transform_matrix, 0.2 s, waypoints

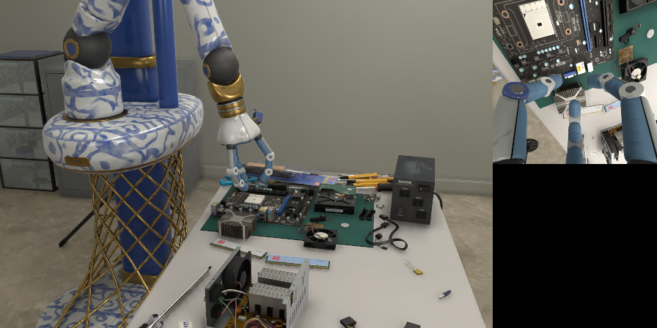R 187 427 96, 0 23 -97, 74 65 16, 39, tips 0 -28 147, 24 14 146, -24 14 146. Camera 1198 653 497, -92 -21 -33, -22 98 -1
matrix: -0.674 0.739 0.004 0.187 0.719 0.654 0.235 0.427 0.171 0.161 -0.972 0.096; gripper: 0.039; thumb: 0.000 -0.028 0.147; index: 0.024 0.014 0.146; middle: -0.024 0.014 0.146

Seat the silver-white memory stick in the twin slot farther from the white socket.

matrix: -0.551 0.834 0.033 0.230 0.806 0.521 0.281 0.440 0.217 0.181 -0.959 0.089; index: 0.024 0.014 0.147
